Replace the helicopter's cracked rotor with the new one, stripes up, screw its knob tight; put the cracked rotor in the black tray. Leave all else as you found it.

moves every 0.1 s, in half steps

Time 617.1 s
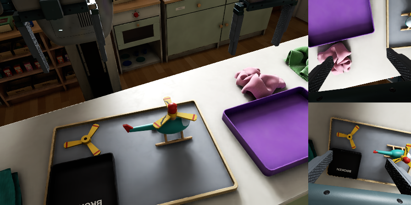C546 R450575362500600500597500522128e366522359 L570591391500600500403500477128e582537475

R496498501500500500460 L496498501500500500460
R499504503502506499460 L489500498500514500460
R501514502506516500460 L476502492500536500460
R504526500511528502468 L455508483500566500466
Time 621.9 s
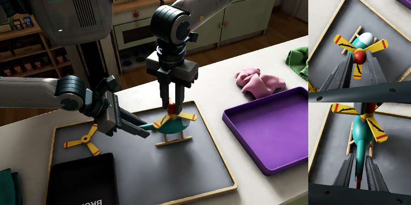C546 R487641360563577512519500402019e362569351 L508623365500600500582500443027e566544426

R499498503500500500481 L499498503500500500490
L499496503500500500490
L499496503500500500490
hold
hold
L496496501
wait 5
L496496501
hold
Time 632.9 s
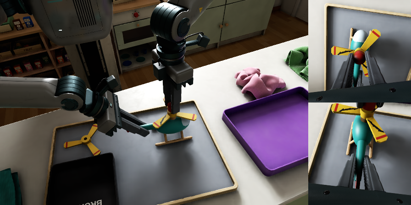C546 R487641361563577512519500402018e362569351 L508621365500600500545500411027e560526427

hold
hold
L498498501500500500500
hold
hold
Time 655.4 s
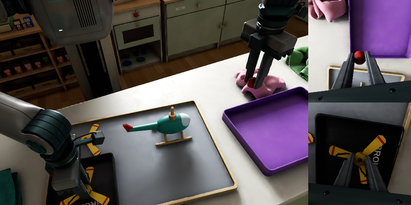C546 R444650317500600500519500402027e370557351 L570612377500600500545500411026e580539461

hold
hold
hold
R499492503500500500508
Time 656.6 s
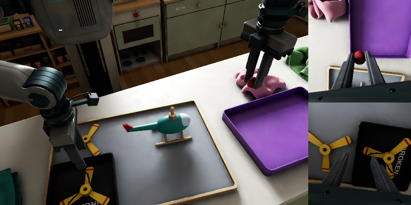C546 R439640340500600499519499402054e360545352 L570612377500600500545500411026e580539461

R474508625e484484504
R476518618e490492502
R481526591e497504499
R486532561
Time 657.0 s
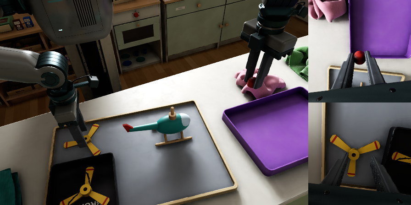C546 R436643359500600499519499402054e358543353 L570612377500600500545500411026e580539461

R493524533
R497512514
hold
hold
hold
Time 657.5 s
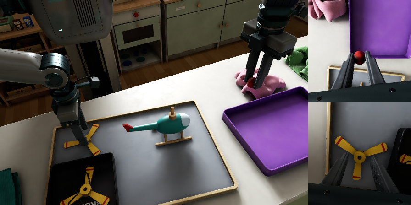C546 R436646361500600500519500402054e358544353 L570612377500600500545500411026e580539461

R496510501
R494522502
R494530502
R496526500
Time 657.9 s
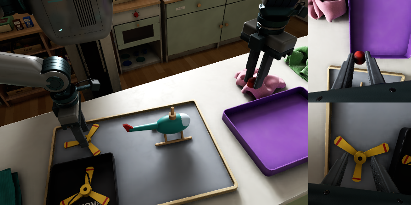C546 R435649362500600500519500402054e358547352 L570612377500600500545500411026e580539461

R498516501
hold
hold
R498500501499500498460
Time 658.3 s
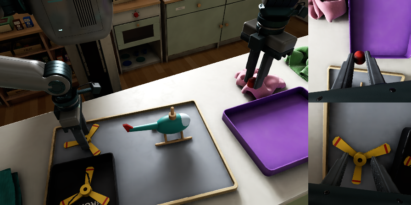C546 R435651362500600500519500402054e358548352 L570612377500600500545500411026e580539461

R498498501499500498460
R498498501500500500460
R498498501500500500490
R498498501500500500490
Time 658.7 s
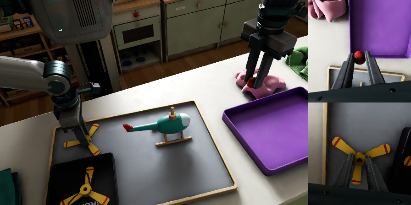C546 R435651361500600500519500402029e358548352 L570612377500600500545500411026e580539461

R498498501500500500490
hold
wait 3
R499482503
R501462504
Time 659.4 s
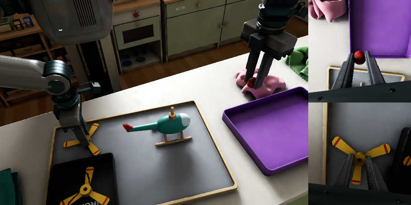C546 R435650361500600500519500402029e358548352 L570612377500600500545500411026e580539461

R518440513
R536426523e533452509
R555412533
R565404537
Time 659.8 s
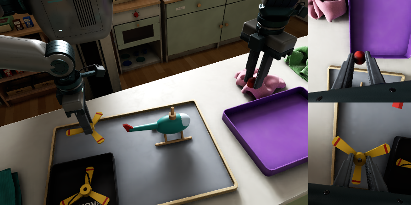C546 R442637365500600500519500402029e362540353 L570612377500600500545500411026e580539461

R568398539
R570398540
R575402536
R584412530
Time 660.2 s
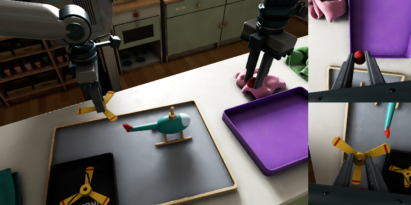C546 R455619371500600500519500402029e373530357 L570612377500600500545500411026e580539461

R601434518e591470526
R614456502
R622480488
R625496479
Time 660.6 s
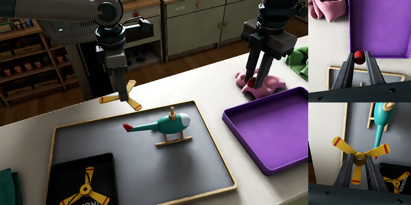C546 R475612372499600501519501402029e390527362 L570612377500600500545500411026e580539461

R625506474
R625508474
R621508476
R615508476
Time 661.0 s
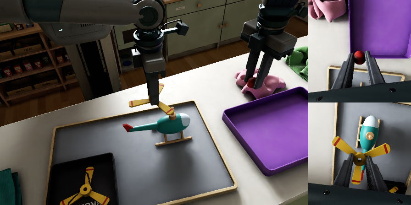C546 R497613367499600501519502402029e411534368 L570612377500600500545500411026e580539461

R588514480
R561520486
R529516491
hold
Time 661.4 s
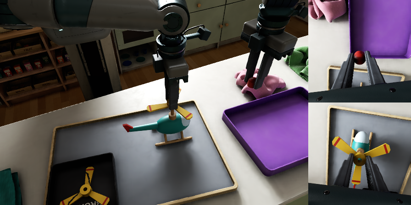C546 R508616365500600501519501402029e424540374 L570612377500600500545500411026e580539461

hold
hold
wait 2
R498504501
R498508501
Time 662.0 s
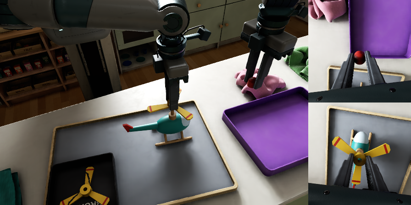C546 R508617364500600500519500402029e424540374 L570612377500600500545500411026e580539461

R499512503
R499512503
R499512503
R498512501
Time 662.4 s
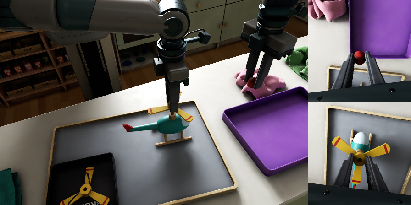C546 R508619364500600500519500402029e424541374 L570612377500600500545500411026e580539461

R498512501
R498512501
R498512501
R498512501
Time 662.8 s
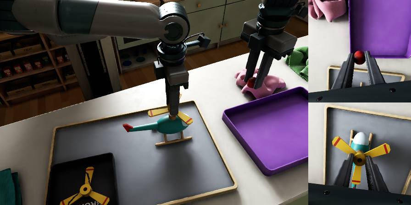C546 R508622364500600500519500402029e424543373 L570612377500600500545500411026e580539461

R499512503
R499512503
R497512503
R496512501
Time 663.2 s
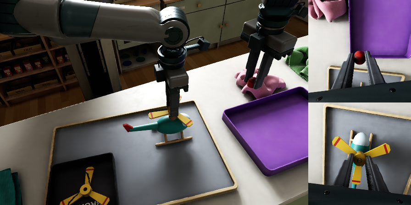C546 R508624364500600500519500402029e424544373 L570612377500600500545500411026e580539461

R498512501
R498512501
R498508501
hold
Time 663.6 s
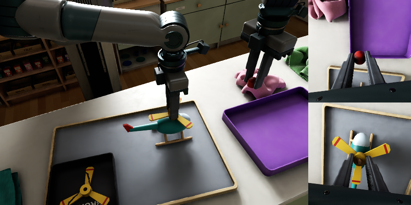C546 R508626364500600500519500402029e425545373 L570612377500600500545500411026e580539461

hold
R498498501
hold
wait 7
R496498501500500500517
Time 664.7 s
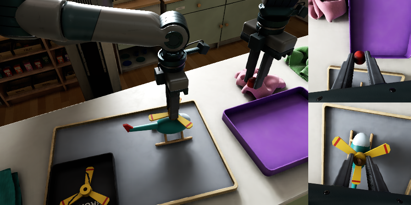C546 R509626364500600500519500402029e425545373 L570612377500600500545500411026e580539461

hold
hold
hold
R499492503500500500510
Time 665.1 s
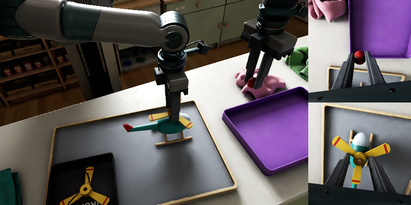C546 R508626364500600500519500402046e424545373 L570612377500600500545500411026e580539461

R499474503499500498500
R490460502500500496500
R466454496501502487500
R441462490505502473500 L491496499
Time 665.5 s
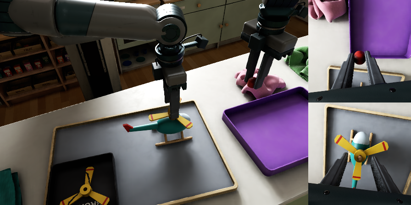C546 R507621364502600500519500402056e421542371 L570612377500600500545500411026e580539461

R420474485508502459500 L473498495e499510485
R407486486510502447500 L448498492e499514479
R403490487512502442500 L420500487500498500500e492504469
R401494488514500439500 L399500482
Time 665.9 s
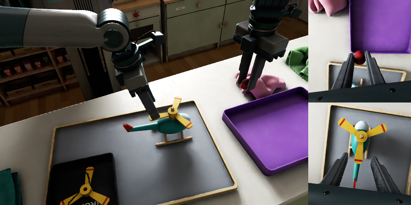C546 R493618361530595504517499401056e388541356 L563613375500600500545500411026e580540459

R401506488512500440500 L385500479
R404522489511500445500 L381500479501498502500
R420538492509500460500 L378500477499496503500e472480436
R445540495505500474500 L379502479e466476432
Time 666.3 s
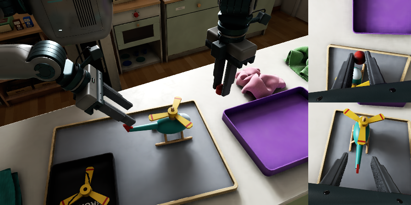C546 R476621359559580509517499401056e352556351 L542613371500600500546500411026e576537449

R472528500 L381502479498496501500e460474427
R488514502502500495500 L382502480e456478423
L383500478e453482421
L390500479501498502500e453482426
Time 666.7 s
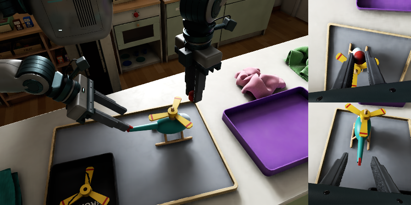C546 R473625359564576511517500401056e346561352 L522614367501600500548500412026e569532437

L408500483
L432500489
L462500495
L483498500
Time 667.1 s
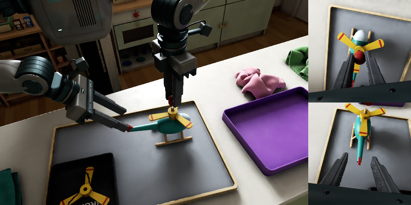C546 R473625359564576511517500401056e346561352 L509614364500600500549500413026e563530428

hold
hold
hold
R511512502 L498500501
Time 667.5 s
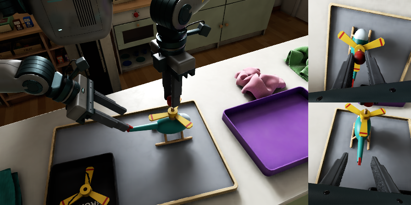C546 R473625359564576511517500401056e346561352 L508614365500600500549500413026e563530428

R527528505 L498504501
R541544506 L500508500
R546550508 L501510502
R546552508 L501510502
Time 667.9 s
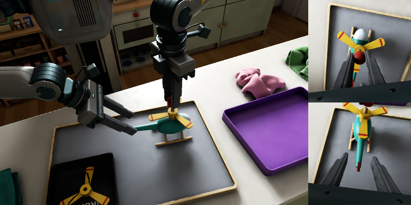C546 R479631359564576511517500401056e352565351 L508615364500600500549501413026e563530428

R543552512e552528497 L501510502
R538544509e549524499 L501508502
R530536506e539526500 L499506503
R518522504e522518500
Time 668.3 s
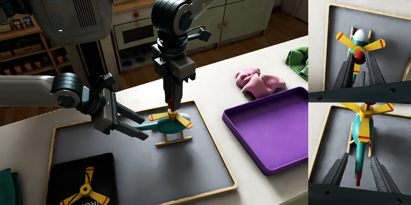C546 R486640360563577511517500401056e360570351 L509617364500600500549500413026e563532428

Re509514501
hold
R499496503500500500460
R497498503500500500460
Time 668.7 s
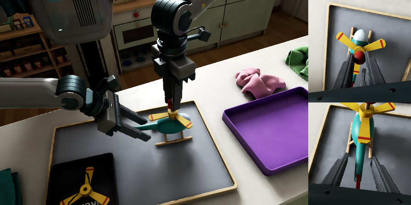C546 R487641361564576511517500401041e362571351 L508617364500600500549500413026e563532427

R499498503500500500460
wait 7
L499500503
L499504503
L500510504
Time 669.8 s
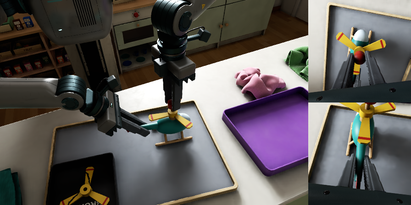C546 R487641361564576511517500401018e362571351 L509618365500600500549500413026e563532427

L500512504
L499512503
L499512503
L498512501
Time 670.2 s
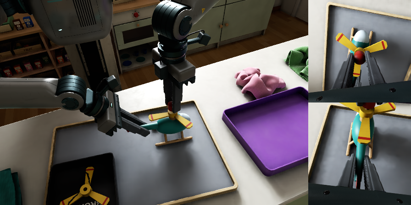C546 R487641361563576511517500401018e362571351 L509620365500600500549501413026e563533427

L498498501
hold
hold
hold
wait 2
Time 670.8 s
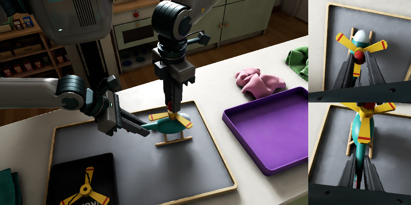C546 R487641361563576511517500401018e362571351 L509620365500600500549501413026e563533427

L499498503500544500500
L499500503500590500500
L499500503500624500500e502518495
L499500503500634500500
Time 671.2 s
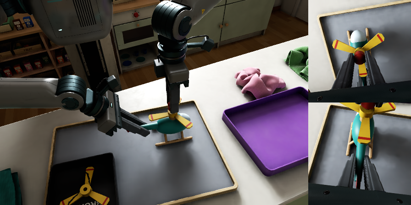C546 R487641361563576511517500401018e362571351 L509620365500600500508500400026e564535427

L499500503500636500500
L499500503500636500500e502518495
L499500503500636500500
L499500503500636500500
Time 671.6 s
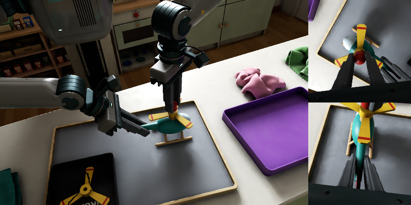C546 R487641361563576511517500401018e362571351 L509620365500600500432500426026e565538427

L499500503500636500500e503518497
L499500503500636500500
L499500503500636500500e500512496
L499500503500636500500
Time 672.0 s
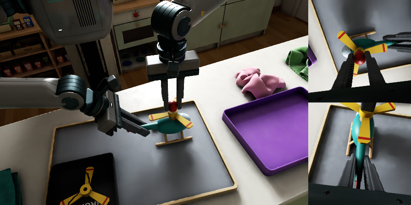C546 R487641361563576511517500401018e362571351 L509620365500600500400500500026e566541427

L499500503500636500500
L499500503500636500500e500516496
L499500503500636500500
L500500504500636500500
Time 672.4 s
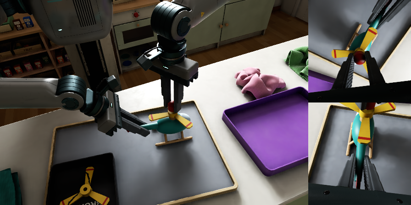C546 R487641361564576511517500401018e362571351 L508620365500600500433500574026e566543427

L501500504500636500500e501514497
L501500502500636500500
L501500502502636499500
L501500502500636500500e498512494
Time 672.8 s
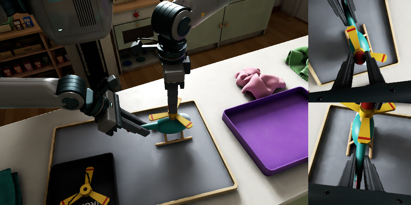C546 R487641361563576511517500401018e362571351 L508621365500600500509500600026e567545427

L501500502500636500500
L501500502500636500500
L501500502499636498500e498510494
L501500502499636498500
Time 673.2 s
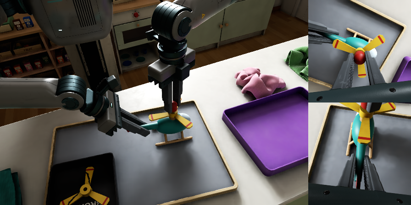C546 R487641361564576511517500401018e362571351 L508621365499600500580500561026e567547427

L501500502499636498500
L501500502500636500500e498510494
L500500500500636500500
L498500501500628500500
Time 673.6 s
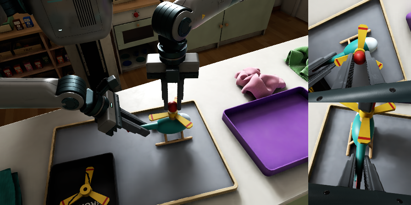C546 R487641361564576511517500401018e362571351 L509621365499600500598501482026e567549427

L498500501499590498500
L498500501499546498500
L498500501500516500500
hold
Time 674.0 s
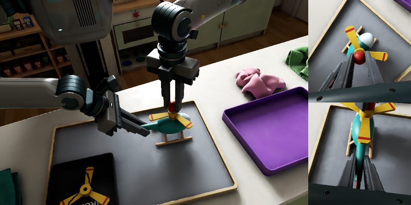C546 R487641361564576511517500401018e362571351 L509621365500600500584500445026e567550426

hold
hold
L498500501499498498514
hold
